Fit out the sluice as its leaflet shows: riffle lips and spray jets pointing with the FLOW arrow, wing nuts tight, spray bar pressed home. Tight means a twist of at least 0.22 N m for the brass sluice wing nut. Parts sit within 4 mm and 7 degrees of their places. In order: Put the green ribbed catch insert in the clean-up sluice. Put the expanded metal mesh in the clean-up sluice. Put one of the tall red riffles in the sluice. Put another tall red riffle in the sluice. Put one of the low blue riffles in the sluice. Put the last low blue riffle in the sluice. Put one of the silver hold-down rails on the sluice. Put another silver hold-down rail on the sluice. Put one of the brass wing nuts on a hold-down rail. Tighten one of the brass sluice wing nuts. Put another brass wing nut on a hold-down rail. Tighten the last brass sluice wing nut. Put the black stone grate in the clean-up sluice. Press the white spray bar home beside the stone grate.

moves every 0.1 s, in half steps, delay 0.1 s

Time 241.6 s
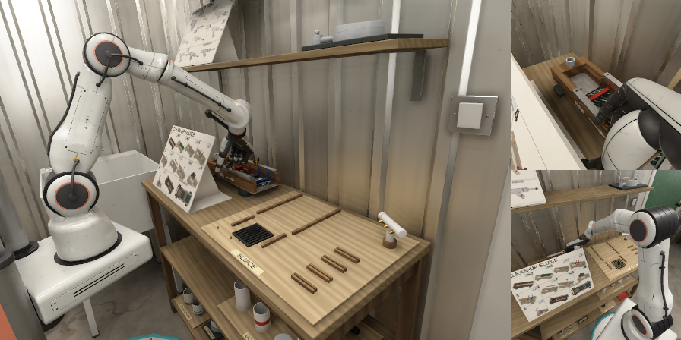C520 R462593531454588508536511593044t521520677i522608678m509562606r486557594l470555585e407486444

R500500500i500506500
Ri500506500
Ri499506500
R507498504
R521498515
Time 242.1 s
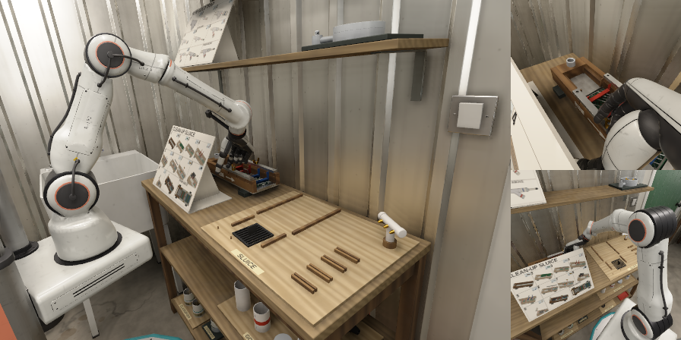C520 R462593532454588508536511593046t521520677i522613678m509562606r486557594l470555585e408487444

R534500517i499504500
R540500505
R538498488
R530498475i499501500
R518500464i499499500
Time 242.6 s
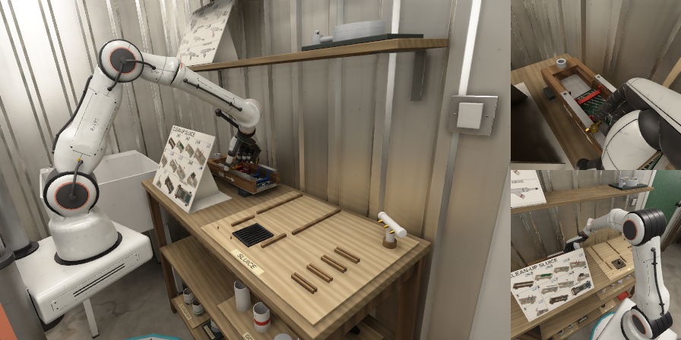C520 R472593532454588507536511593049t521520677i522617678m509562606r486557594l470555585e414490446

R505498458i499497500
R492498462i499496500
R481498475i499495500
R475498487i500494500
R474500494i501493500
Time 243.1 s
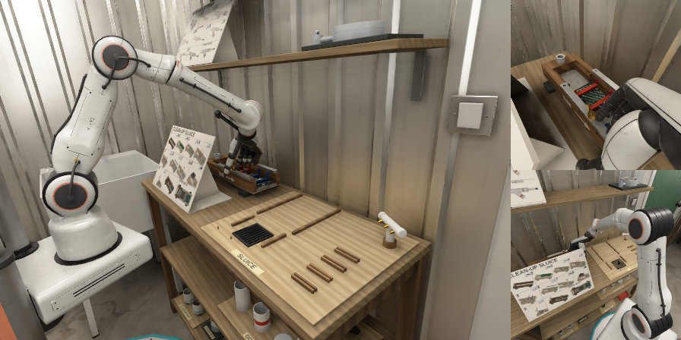C520 R470593524454588508537510593049t521519677i519618678m509562606r486557594l470555585e411488442

R479500496i502491500
Ri503490500
Ri503489500
Ri504488500
Ri504487500
